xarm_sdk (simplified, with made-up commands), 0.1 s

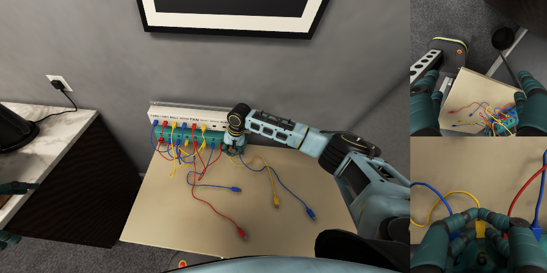R 498 -197 856, -1 0 -100, 33 94 0, 0, tips 19 -6 128, 19 5 127, -19 16 130, -19 -10 130. L 302 440 1021, 5 -26 -96, 99 16 1, 112, tips 19 66 131, 19 -66 131, -19 -66 131, -19 66 131. Base. Camera 127 -11 1446, 63 -11 -77, -17 -99 0
right.set_servo_cartesian([498.4, -196.6, 856.5, -179.8, -0.4, 160.7])
right.set_gripper_position(0)
right.move_thumb(18.6, -5.6, 128.1)
right.move_index(18.6, 4.6, 126.6)
right.move_middle(-18.6, 16.1, 130.2)
right.move_ring(-18.6, -9.9, 130.2)
left.set_servo_cartesian([302.4, 439.7, 1020.9, 179.6, 15.4, 99.4])
left.set_gripper_position(850)
left.move_thumb(18.5, 66.2, 130.8)
left.move_index(18.6, -66.0, 130.8)
left.move_middle(-18.6, -66.0, 130.8)
left.move_ring(-18.6, 66.0, 130.9)
base.move(0.0, 0.0, 0.0)

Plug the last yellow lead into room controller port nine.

right.set_servo_cartesian([504.4, -198.4, 857.9, -179.9, 0.0, 160.6])
right.move_thumb(18.6, 8.8, 119.6)
right.move_index(18.6, -16.3, 112.6)
right.move_middle(-18.6, -12.9, 114.2)
right.move_ring(-18.6, 18.5, 112.2)
left.set_servo_cartesian([302.1, 439.9, 1020.9, 179.7, 15.4, 99.4])
left.move_index(18.6, -65.9, 130.9)
left.move_middle(-18.6, -65.9, 130.8)
left.move_ring(-18.6, 65.9, 131.0)
base.move(-0.2, 0.1, 0.0)
